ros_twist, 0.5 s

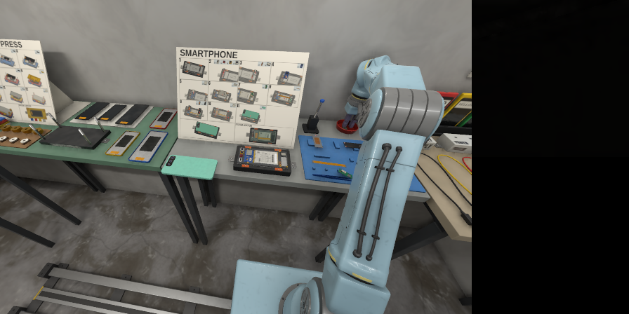R 647 -154 21, 0 -1 -100, 0 -100 1, 13. Base. Head 8 46. Camera 18 196 427, 69 10 -72, 14 -99 0

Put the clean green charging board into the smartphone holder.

twist: {linear: {x: -0.003, y: 0.000, z: 0.007}, angular: {x: 0.00, y: 0.03, z: 0.00}}
gripper: {position: 0.013}
cmd_vel: {linear: {x: 0.000, y: 0.000}, angular: {z: 0.000}}
head: {pan: 0.00, tilt: 0.00}
